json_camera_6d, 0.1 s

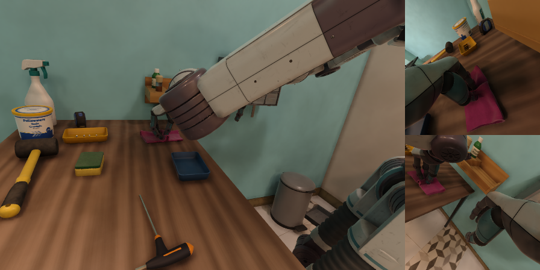R 134 -90 955, -12 93 35, -71 -33 62, 41, tips 22 28 153, 30 89 155, 6 89 154. L -175 -6 898, -12 93 36, 91 -4 42, 3, tips 21 -42 154, 30 -65 155, 6 -65 154. Base. Camera 356, 11 -93 -35
{"right": {"position": [0.134, -0.090, 0.955], "rotation": [-0.697, 0.173, -0.696, -0.706, -0.334, 0.624], "gripper": 0.041, "thumb": [0.022, 0.028, 0.153], "index": [0.030, 0.089, 0.155], "middle": [0.006, 0.089, 0.154]}, "left": {"position": [-0.175, -0.006, 0.898], "rotation": [-0.404, -0.375, 0.835, 0.907, -0.045, 0.419], "gripper": 0.003, "thumb": [0.021, -0.042, 0.154], "index": [0.030, -0.065, 0.155], "middle": [0.006, -0.065, 0.154]}, "base": [0.000, 0.000, 0.000]}

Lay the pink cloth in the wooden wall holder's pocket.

{"right": {"position": [0.133, -0.090, 0.956], "rotation": [-0.697, 0.173, -0.696, -0.706, -0.334, 0.624], "gripper": 0.041, "thumb": [0.021, 0.028, 0.153], "index": [0.030, 0.089, 0.155], "middle": [0.006, 0.089, 0.155]}, "left": {"position": [-0.175, -0.004, 0.898], "rotation": [-0.404, -0.373, 0.835, 0.907, -0.045, 0.419], "gripper": 0.000, "thumb": [0.026, -0.078, 0.139], "index": [0.029, -0.041, 0.144], "middle": [0.007, -0.055, 0.149]}, "base": [0.000, 0.000, 0.000]}
